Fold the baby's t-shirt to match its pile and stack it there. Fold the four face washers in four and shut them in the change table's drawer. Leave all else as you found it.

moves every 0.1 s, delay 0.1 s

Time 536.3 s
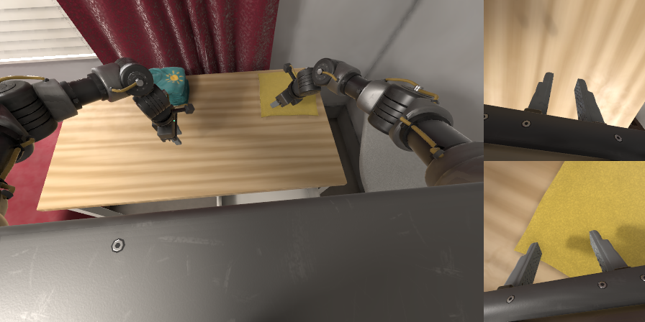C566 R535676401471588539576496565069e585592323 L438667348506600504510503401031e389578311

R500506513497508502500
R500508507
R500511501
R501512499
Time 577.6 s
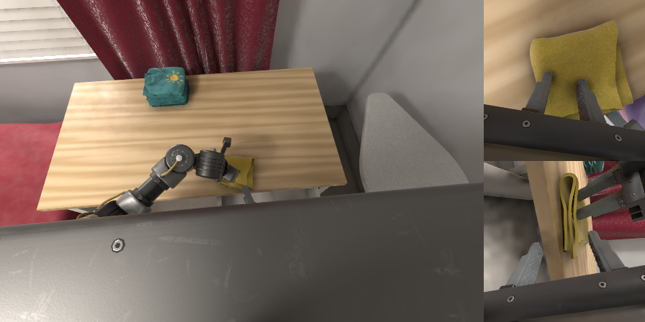C566 R500684303467526591491403525065e574635236 L486682323520594529582500443035e418630266

L506501494499518500500e497495511
L506501494500518500500
L506501494500518500500
L506501494500519500500
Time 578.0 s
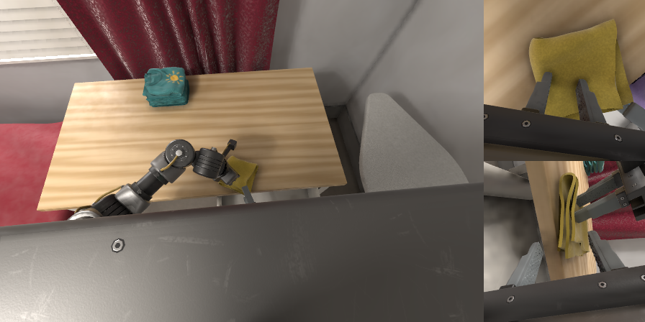C566 R500684302467526591491403525065e574635236 L488683321526594523566500425035e416629269

L506501494499519500500
L506501494499519500500
L507501494500519500500
L507501494500519500500
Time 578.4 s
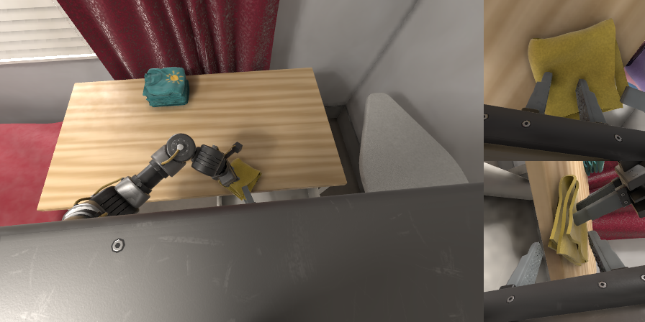C566 R500684302467526591491403525065e574635236 L490683319531594515545500411035e416627274

L506501494500518500500
L506501494500518500500
L506501494500517500500e501492516
L506501494499516500500e499489520
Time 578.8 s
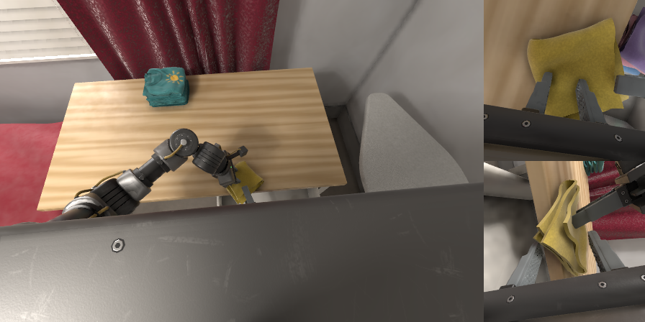C566 R499684303467526591491403525065e574635236 L492683317534594508522500402035e417625278

L505501495499515500500e498486522
L505501496500515500500e499486520
L504501496500514500500e501489516
L504501495500513500500e502490515
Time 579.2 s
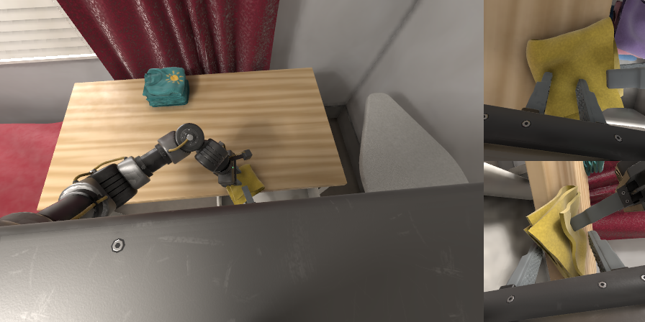C566 R500684302467526591491403525065e574635236 L494683315534594501502500400035e416620286

L504501495500512500500e502489516
L504501496500511500500
hold
L502501498499503500500
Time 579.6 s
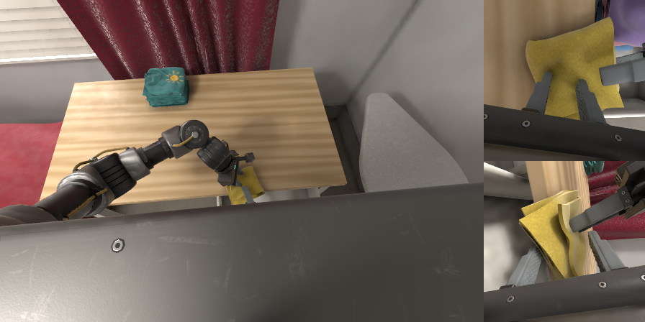C566 R499684302467526591491403525065e574635236 L495683314534594496486500401035e416615292

R500500500
hold
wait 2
R500499500500500500492
R500498499500500500482
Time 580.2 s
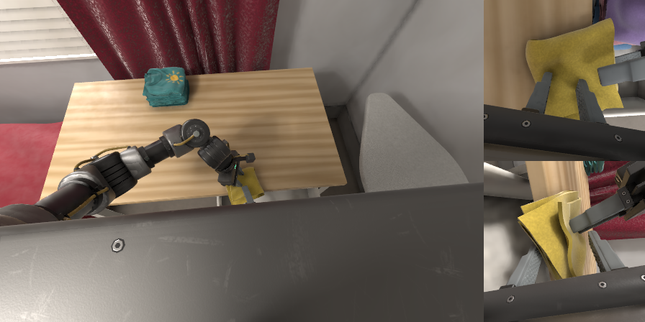C566 R500684303467526591491403525065e574635236 L495683314534594495485499401035e417615292

R501498499
R501498498500500500476
R501498498
R501498498500500500489
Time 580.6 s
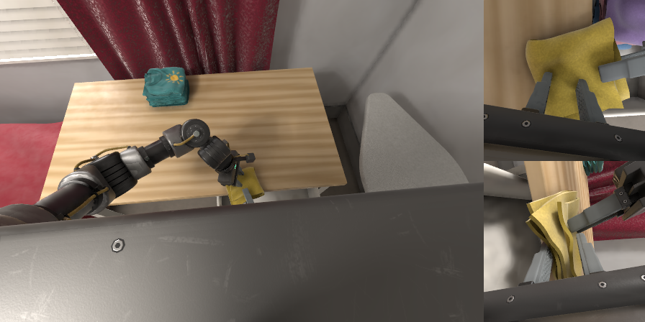C566 R500683302467526591491403525034e575635236 L495683314534594495485499401035e417615292

R501500498
R500503498500500500490
R500504498
R500504499500500500497
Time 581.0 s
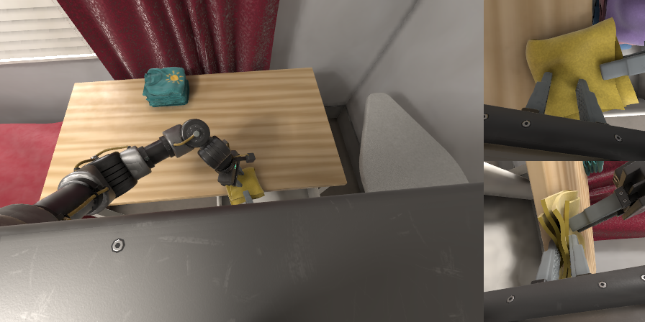C566 R500684301467526591491403525014e575635235 L495683314534594495485499401035e417615292

R501503499
hold
hold
R500501500500500500493
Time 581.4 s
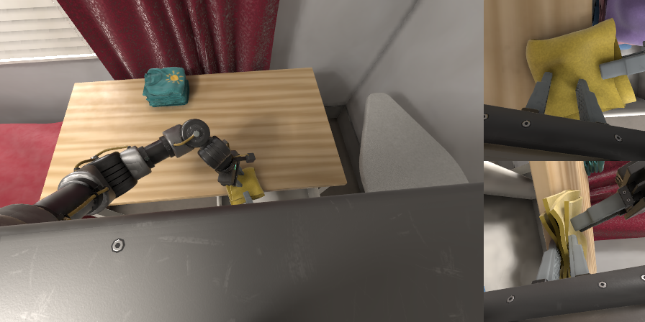C566 R500684301467526591491403524013e575635235 L496683314534594494485499401035e417615292

R500500500500500500493
R500500500500500500495
R500500500500500500495
R500501500500500500495
hold
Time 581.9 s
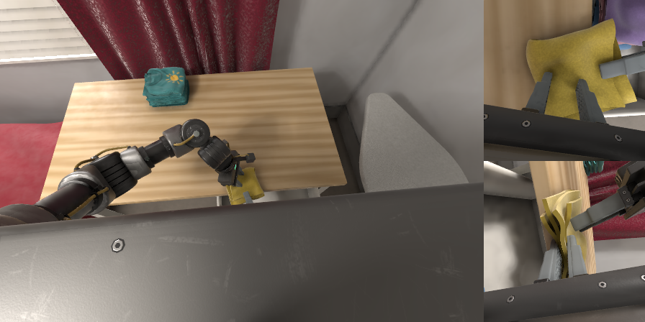C566 R500684301467525591491403524010e574635235 L496683314534594494485499401035e417615292

hold
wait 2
L497493502e495493507
L495484504e491486515
L492480506e488481518
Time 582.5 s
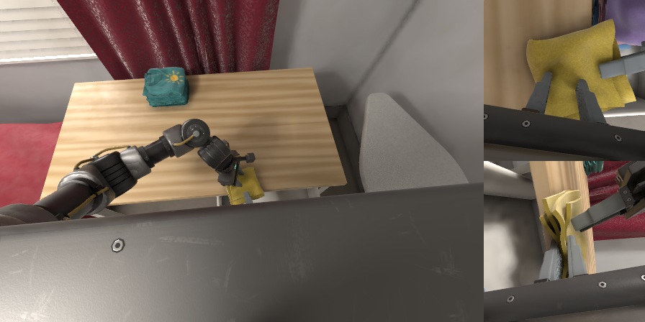C566 R500684301467525591491403524010e574635235 L495682314534594494485499401035e416614293

L492480504e488481517
L491482503e487480516
L490485501500500500509e486481514
L490487500500501500500e486481513
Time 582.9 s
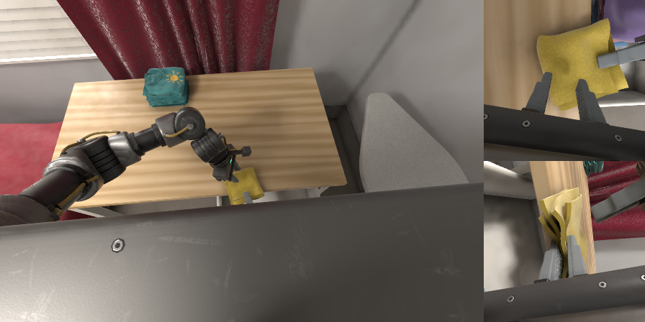C566 R500685301467525591491403524010e574635235 L492674316534594495485500401035e411607300

R500500499499500500500 L488489498500503499518e485483510
R502495497497500499500 L487490497500503499500e485486507
R504491494495499498500 L486491496499503499509e484487505
R505488492495498498500 L485491495499503499500e484489502
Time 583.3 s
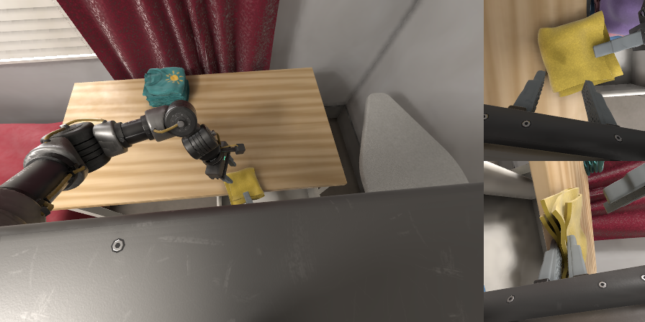C566 R500684301467527591491404525010e575635235 L487669315534594494483500401053e405600304

R505488491495498498500 L484491494500504500508e483491500
R503488491495498498500 L483492493500504500500e482489500
R503488490494498498500 L481493492500503500509e480486501
R502488489494496497500 L480493491499503499500e478487499
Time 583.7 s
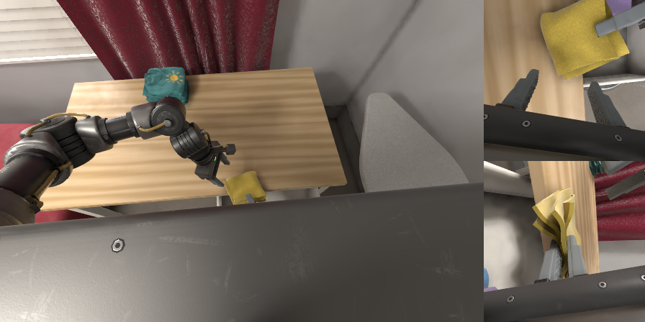C566 R502679297466535588487406532010e582634234 L481666313534594492478500402070e398596305

R501488488493494496500 L479494489499503499509
R501486488493493496500 L478494489500503499500
R501486486493492496500 L477495487500503499508
R501487485493492496500 L476496486500503499500
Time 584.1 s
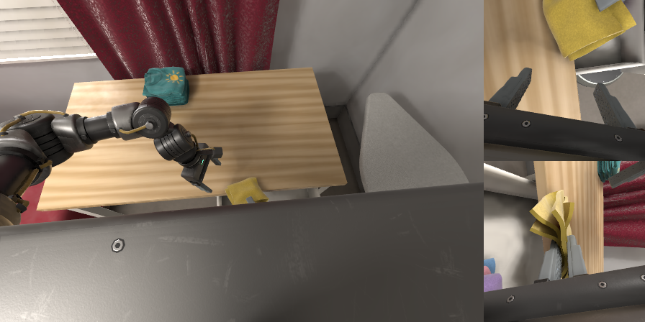C566 R503674292462544581481410540010e589632234 L472663309535593491474500403088e389591303

R501489485493492496500e514495504 L475497485499503500509
R502491486493493496500 L474498484499503500500
R501494487493492496500 L475499484499503500500
R501498487493489495500 L484500489
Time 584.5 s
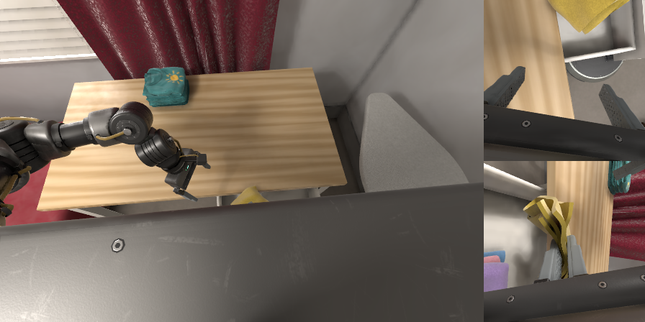C566 R503669287456553572472415545010e595630235 L462662303535593489470500404105e379590297

R501500486494485495500 L494500495500501500500
R503501486494483495500
R504501486494483495500
R503501487495483494500
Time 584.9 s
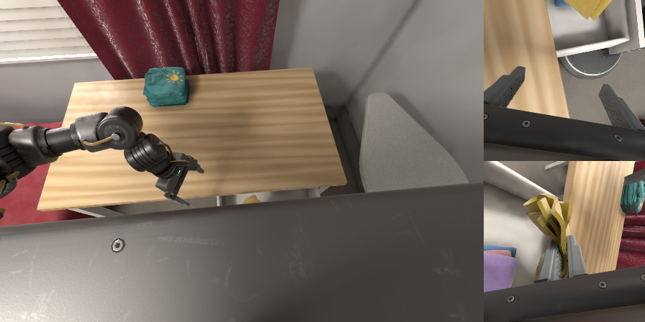C566 R504669281448562559458422546010e602627240 L458662300535593488469500405105e376589294

R503501487495483494500
R502501489495483494500
R503501491495483494500e517486542
R504502494496483494500e515486542
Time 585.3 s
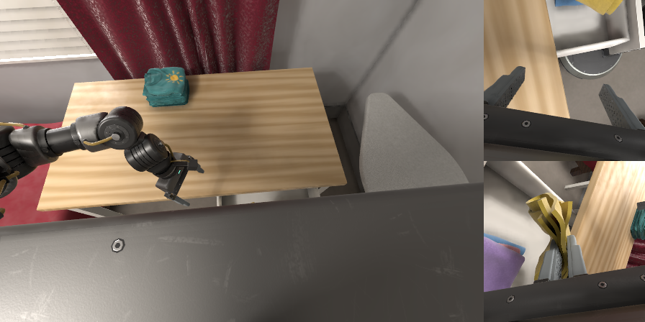C566 R505669276442570542442429539009e610623250 L458662300535593488469500405105e376589294

R505504495498484495500e513486538
R505505496499485495500
R505505496500485495500
R505507497500485495500
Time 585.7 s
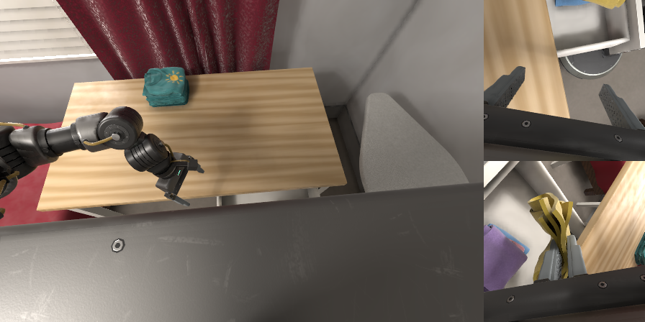C566 R507670273440575527430434528009e615618264 L458662300535593488469499405105e375589294

R506508497500485495500
R507509499500485495500
R507509499500485496500
R507509500500487497500
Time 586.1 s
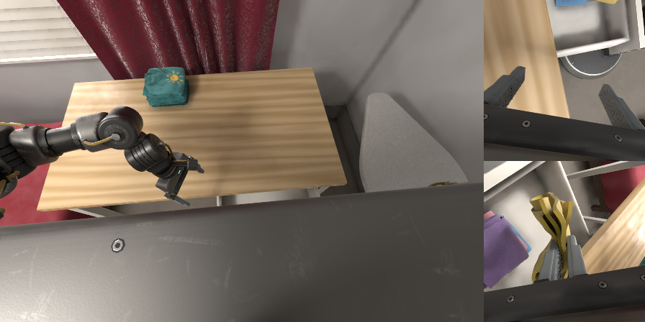C566 R509673273441579515422439513009e617613276 L458662300535593488469500405105e376589294

R507509500500490498500
R507509500500491498500
R508510500501492499500
R509511501501492499500
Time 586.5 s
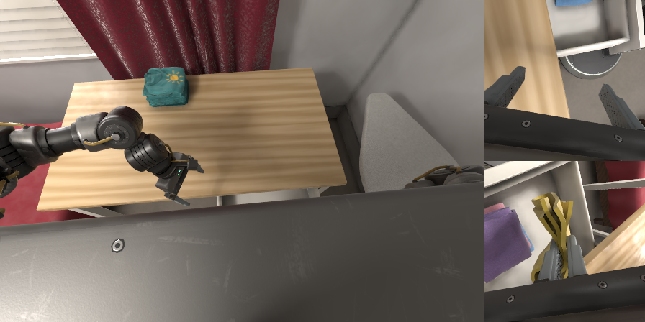C566 R512677273442581506419442501009e617609284 L458662300535593488469500405105e376589294

R509511501501492499500
R506507501
R502502500500497499500
hold
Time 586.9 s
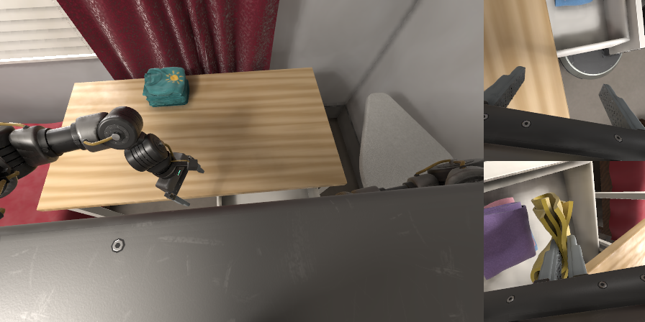C566 R515681273442582502418443493009e618607286 L458662300535593488469500405105e376589294

hold
R500500500
hold
hold
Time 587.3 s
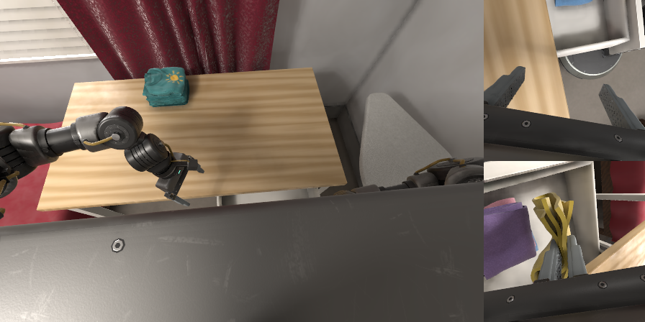C566 R516681273443582501418443492009e618607287 L458662300535593488469500405105e376589294

R501503502502500500500
R502507503
R504509504503501500500
R506508504
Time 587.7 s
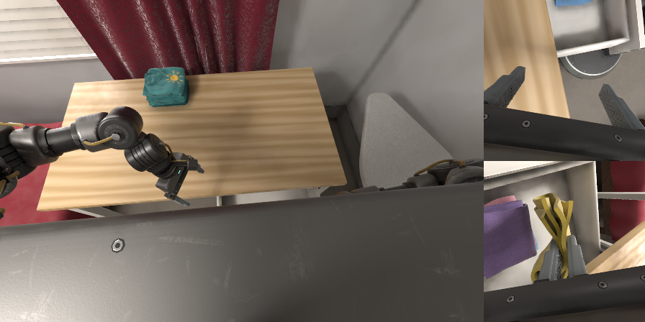C566 R516682274443582502418443492009e618607286 L458662300535593488469500405105e376589294

R508508503503501500500
R508507503503501501500e505498496
R510507502e506497495
R512507503501501502500e508495495
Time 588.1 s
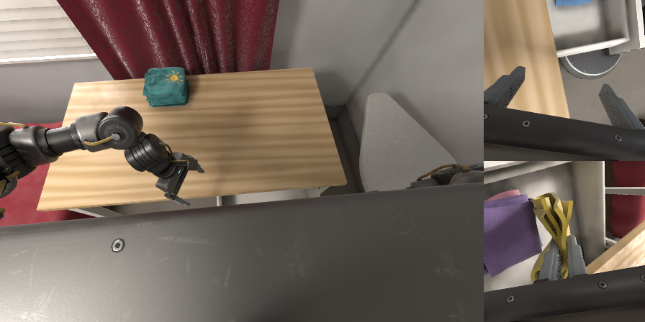C566 R518686275442581506418443492009e619607283 L458662300535593488469500405105e376589294

R514507502501500503500
R516506503501500503500
R517506502501500503500
R517506502
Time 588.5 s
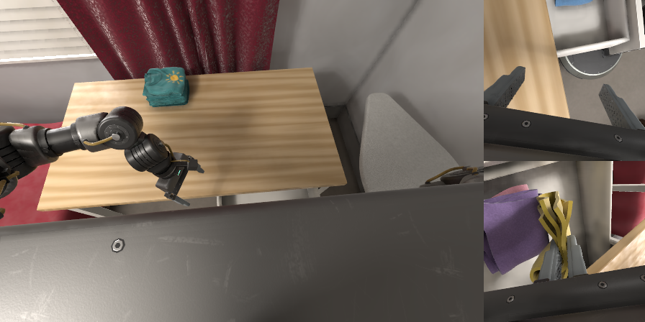C566 R524688276440579507420440492009e623605281 L458662300535593488469500405105e376589294

R515508501500500502500
R513508501500500502500
R512509501500500502500
R511509501500500502500
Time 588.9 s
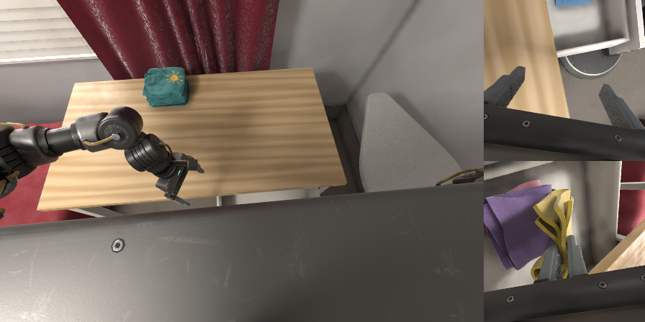C566 R530691277438578508422438492009e627602279 L458662300535593488469500405105e376589294

R511510502
R510510501500499502500
R506507501
hold
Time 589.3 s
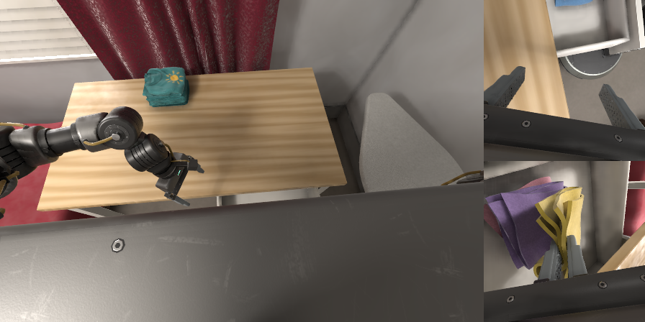C566 R534695278436576508423436492009e628602278 L458662300535593488469500405105e376589294

hold
hold
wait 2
R502504500
R504507500
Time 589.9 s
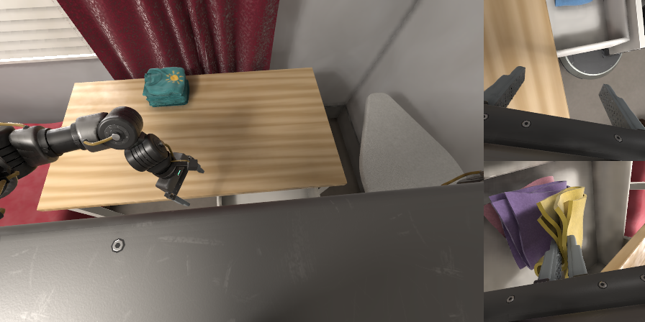C566 R535696278435576507424436492009e628602277 L458662300535593488469500405105e376589294

R505509499
R505509499499499500500
R504509499
R504509500
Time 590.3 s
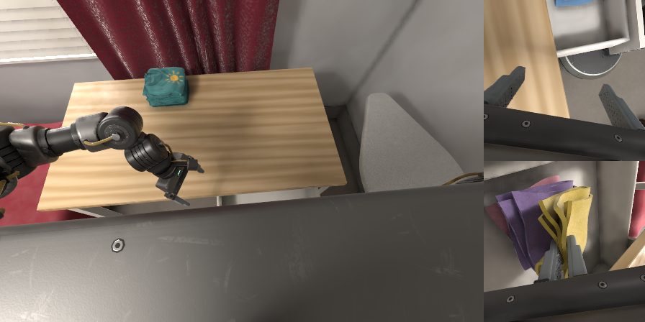C566 R537699277435576507424436492009e627603277 L458662300535593488469500405105e376589294

R502508498499499500500
R502508498
R501508497498498500500
R501508497498498500500
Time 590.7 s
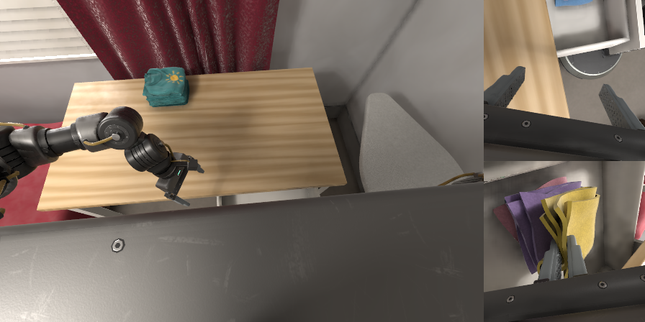C566 R538703277435576505424436492009e626604277 L458662300535593488469500405105e376589294

R501507497498498500500
R501507496498498500500
hold
hold
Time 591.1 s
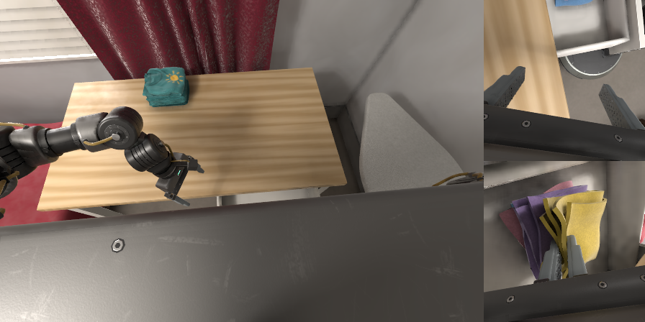C566 R538706276435576501424436493009e624605278 L458662300535593488469500405105e376589294

hold
hold
R501501500501500497500
R503501500501500494510
R503501500501500492500
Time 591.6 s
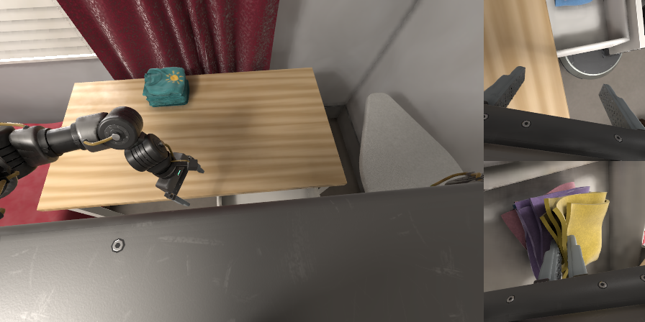C566 R538706275437578501422438492009e624605278 L458662300535593488469500405105e376589294

R503501500501500492509
R503501500501500492500
R503501500500500491507
R504501501500500490500
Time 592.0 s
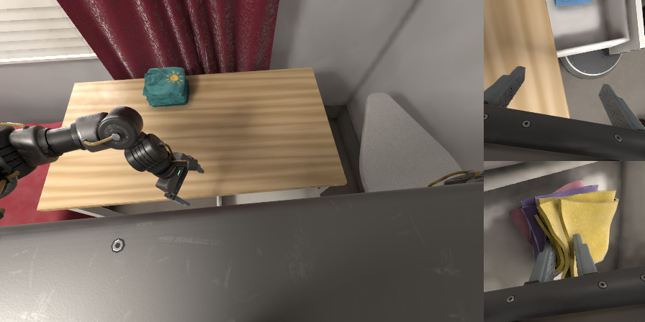C566 R540707275446584502416447492031e624605279 L458662300535593488469500405105e376589294

R504501501501500490507
R505501500501500490500
R504501500501500491508e494501508
R504501501501500491500
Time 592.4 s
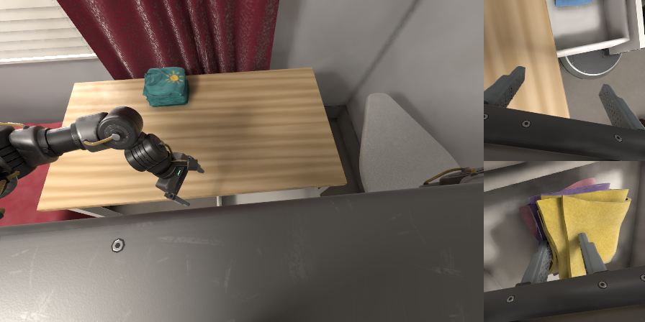C566 R542707276459591503409459491045e622606281 L458662300535593488469500405105e376589294

R504500501501500492506
R505500500501500492500
R505500500501500493507
R504500500500500493500
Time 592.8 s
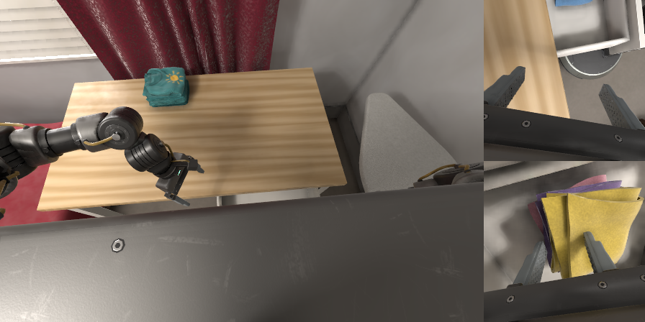C566 R543708276469595504405469491059e620606283 L458662300535593488469500405105e376589294

R504499501500500494500
hold
R501499500
R500494499501500499500
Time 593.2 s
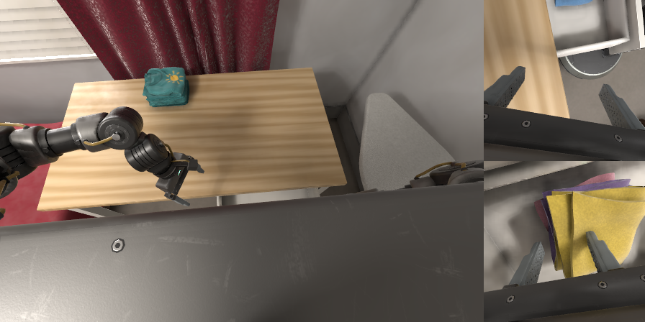C566 R545707276475597504403476491060e619607285 L458662300535593488469500405105e376589294

R500488499502500498503
R500484500
R499484500501500499500
R499484500502501499500
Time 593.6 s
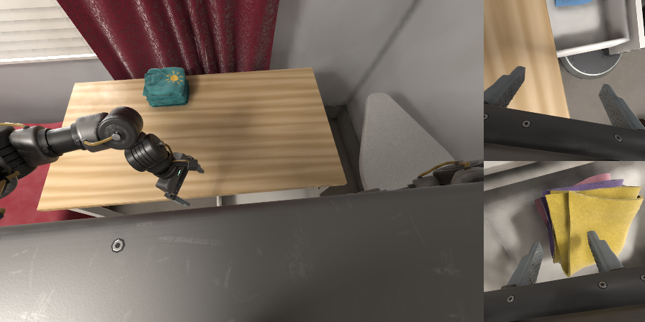C566 R545702276477597506403477490063e620606285 L458662300535593488469500405105e376589294

R499484500502501498503
R499483500503501498500
R497483500504501499500
R495484499505501499500
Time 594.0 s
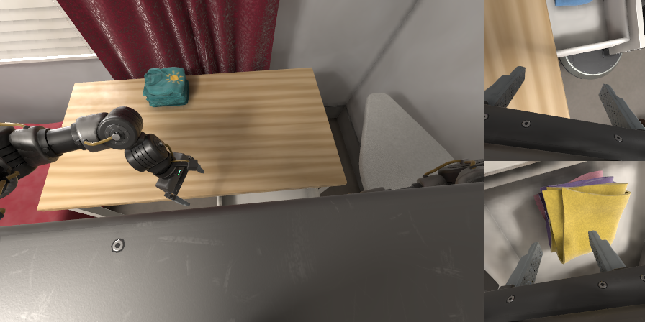C566 R544696276479597510402480491066e621604285 L458662300535593488469500405105e376589294

R493483500505501499503
R490483501505500500500
R488483502505500500500
R487483501505501499500
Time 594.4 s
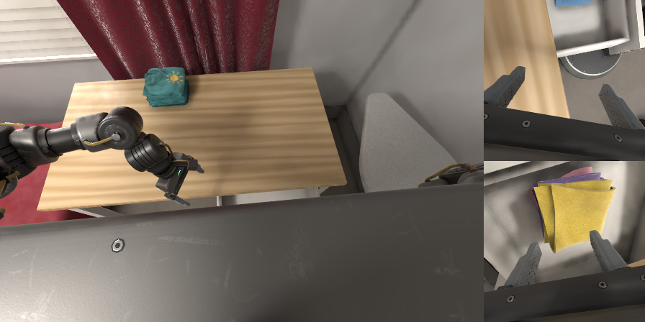C566 R541689276480596517402481490069e622605283 L458662300535593488469500405105e376589294

R488484501505501499500
R492490501
R497496501
hold
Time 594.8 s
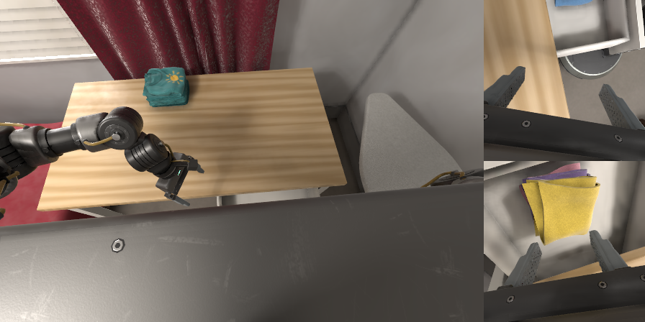C566 R537684276481596522402483490069e620608280 L458662300535593488469500405105e376589294

hold
hold
R500500500
R500501503501500499492
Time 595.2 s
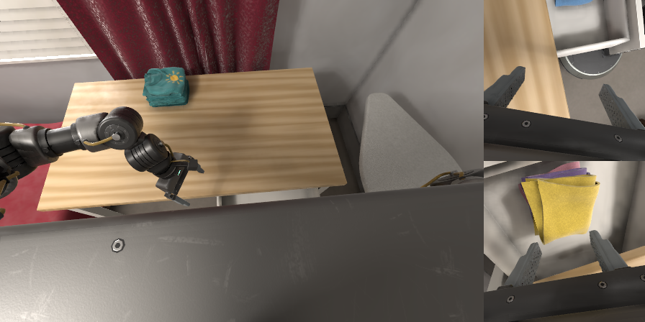C566 R537684276481596522402483490069e620609280 L458662300535593488469499405105e376589294

R501502509501500497500e497499508
R502504515501500496484e497499509
R503506516501501495500e497502502
R503507514501500495476e495507493
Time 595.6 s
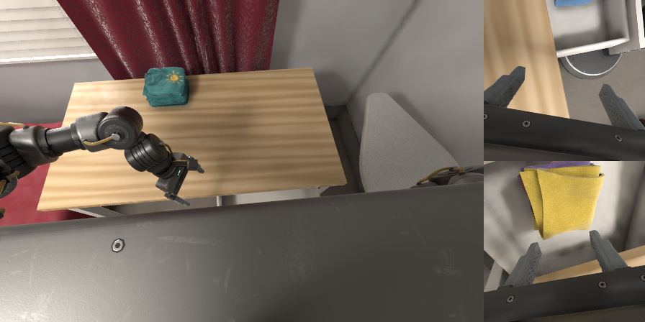C566 R537685281485596523401487490069e619608282 L458661300535593488469500405105e376589294

R503508512501500495500e493510489
R503509510501500495483e491511490
R502511508500500495500e490512491
R501511507500500495491e489511494
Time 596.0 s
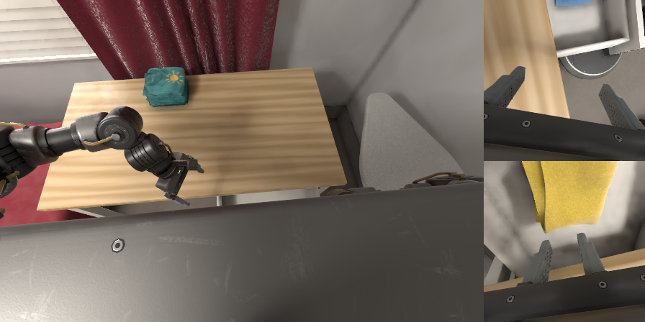C566 R538688286491596525401494490037e616612280 L458662300535593488469500405105e376589295

R501512505501500495500e489509497
R501513502501500496500e490505505
R500515500e491499515 L500499500
R500517501e491495522
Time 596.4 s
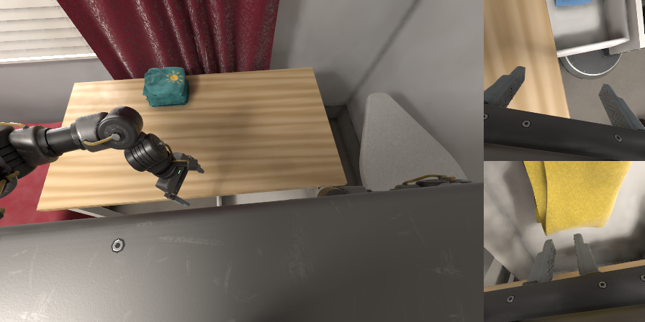C566 R539693287497597526401500490028e612615279 L458661300535593488469500405105e376589294

R500520500e490495521
R501522500e489498516
R500522500500500500500e489501511
R500521500e490502507
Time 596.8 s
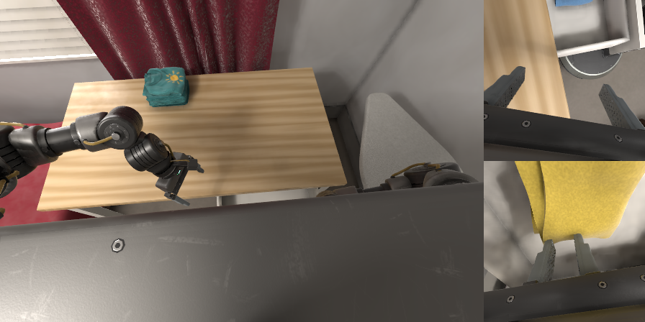C566 R539701287497597526401500490028e608613287 L458661300535593488469500405105e376589294

R500518500e491503504
R500515499e493503502
R500512499e494503501
R500511499
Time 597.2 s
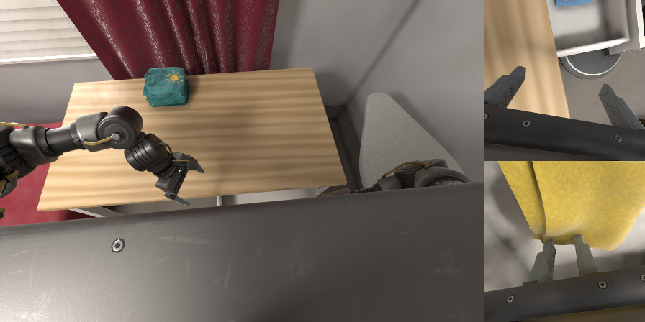C566 R539709288497597526401500490028e605615289 L458662300535593488469500405105e376589294

R500510500
R500509499
R501507499
R501506499
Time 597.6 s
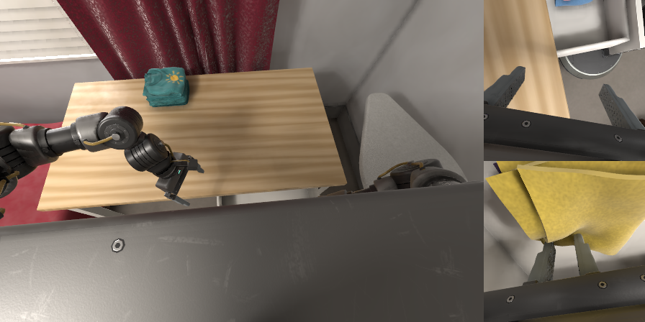C566 R539712288497597526400500490027e603616289 L458662300535593488469500405105e376589294

hold
hold
hold
R501500499
R501496499
